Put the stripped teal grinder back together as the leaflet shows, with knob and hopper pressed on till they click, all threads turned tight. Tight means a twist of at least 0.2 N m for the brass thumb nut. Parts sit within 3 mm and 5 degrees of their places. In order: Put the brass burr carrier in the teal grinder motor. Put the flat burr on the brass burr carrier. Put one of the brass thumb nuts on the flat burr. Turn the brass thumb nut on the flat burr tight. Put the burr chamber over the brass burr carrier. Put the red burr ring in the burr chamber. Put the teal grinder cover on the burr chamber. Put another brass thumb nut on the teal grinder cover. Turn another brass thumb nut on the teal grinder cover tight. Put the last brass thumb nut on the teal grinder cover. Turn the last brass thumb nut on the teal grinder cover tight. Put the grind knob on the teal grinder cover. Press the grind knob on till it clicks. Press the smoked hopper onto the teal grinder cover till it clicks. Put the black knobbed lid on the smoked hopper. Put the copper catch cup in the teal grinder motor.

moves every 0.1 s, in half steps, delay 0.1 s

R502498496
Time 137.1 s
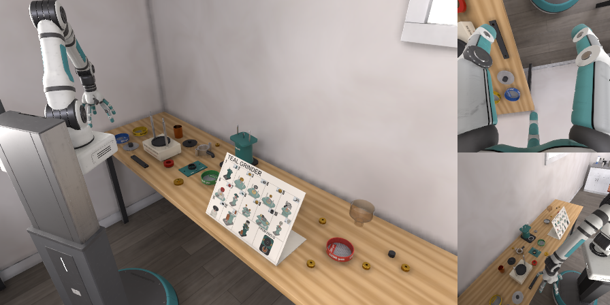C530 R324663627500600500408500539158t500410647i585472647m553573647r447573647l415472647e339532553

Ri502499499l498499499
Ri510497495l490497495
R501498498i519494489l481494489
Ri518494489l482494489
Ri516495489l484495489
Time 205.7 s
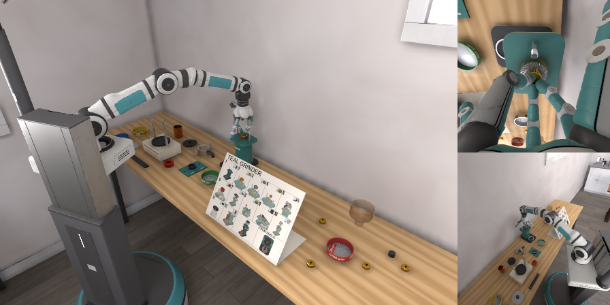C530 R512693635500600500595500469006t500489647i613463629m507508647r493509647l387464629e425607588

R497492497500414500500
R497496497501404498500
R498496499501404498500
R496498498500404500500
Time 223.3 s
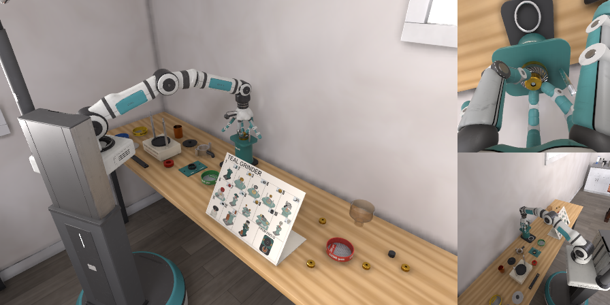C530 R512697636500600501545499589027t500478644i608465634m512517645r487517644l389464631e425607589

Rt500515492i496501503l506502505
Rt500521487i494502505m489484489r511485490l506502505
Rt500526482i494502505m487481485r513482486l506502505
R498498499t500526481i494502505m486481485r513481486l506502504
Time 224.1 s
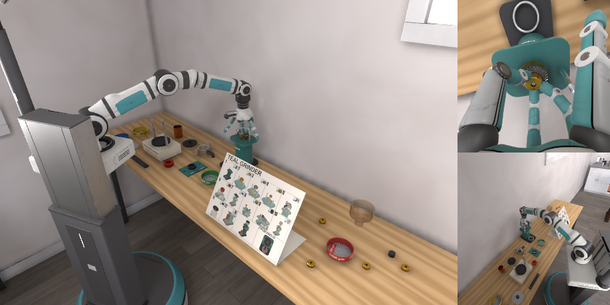C530 R512697636500600500554500584019t500481643i600468640m511514643r491515643l403468641e425608589

R496500498500544500500r510480486l506502503
R496500500500546500500
R496500500500546500500m480484484r506479487l503501502
R495500502500546500500m478485484r504478487
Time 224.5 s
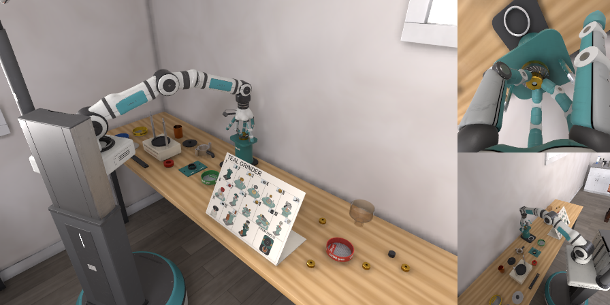C530 R513697635500600500580500560020t500481643i599468641m516511644r496516642l409471644e425608589

R495500502500542500500
R498500499501528498500t501526481m480487485r503476486l501500500
Rt501526481m482488486r505475485l500500499
hold
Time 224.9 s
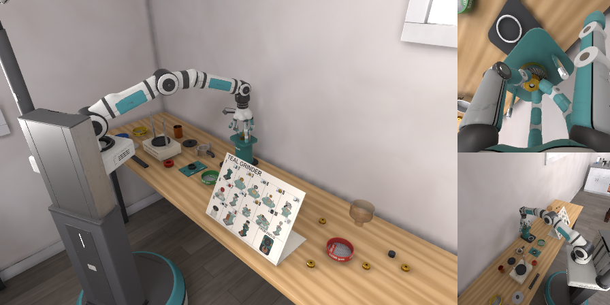C530 R512697636501600500590499543018t500482643i599468641m512509642r494517643l411471645e425608589

Rt501526481m481489487r503474485
R500498496500498500500
R500496496500486500500
R500494496500476500500t501520487m488490491r505480489l501500501
R500494496500482500500t500507496m495497497r501493497l501500500
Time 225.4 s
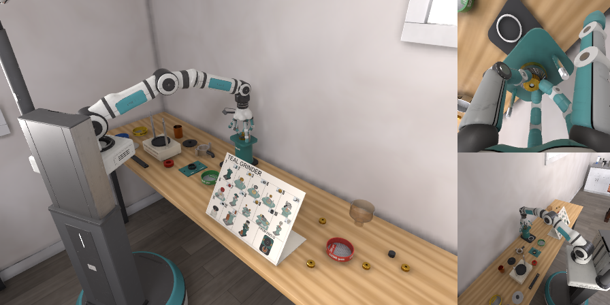C530 R512697636501600500588499547018t500482643i599468641m512510643r494517643l410471644e425607589

R500494494500492500500t500499500m501500500r501500500l501500500
Rr501501500l499500500
Rm500500499l499500500
Rt500500499m500500499r500501499
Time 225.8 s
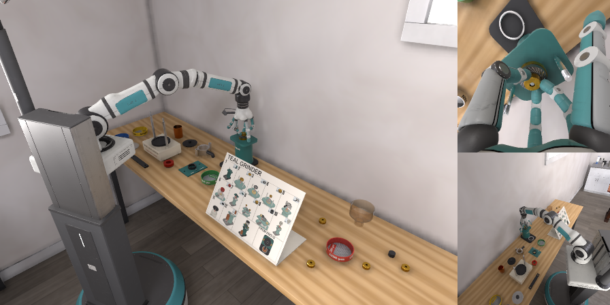C530 R512697636500600500584499554022t500479644i599468641m514511644r493518644l411471645e425607589

Rt500499500m500501500r498501500l499500499
Rm499501500
R496498498500496500500m499501499
R496498498500476500500m498501499
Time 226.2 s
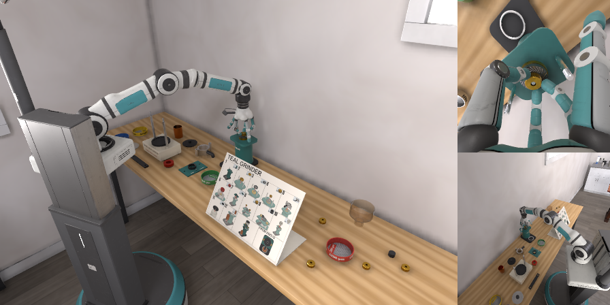C530 R512697636500600500584499554025t500478644i599468641m515512644r492519644l410471644e425607589

R498494499500460500500
R498478499500472500500
R494458500500492500500t500499500r499501500
R481440503500512500500t500494501i504498497m504506501r495505501l494498497
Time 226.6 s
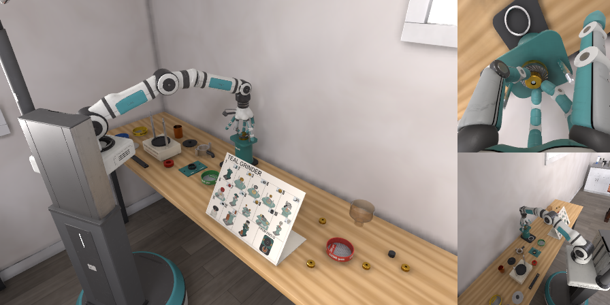C530 R512695636500600500572500570025t500478644i599468641m514514643r492519644l409471644e425607588

R466434508500528500500t500488502i506498496m507512503r490508502l486495492
R450436516500536500500t500485502i510497491m508515503r488511502
R436446523500536500500t500485501m508515502r488511501l487496491
R428466533500536500500t500486501i506498495m508513501r490511501l491497493
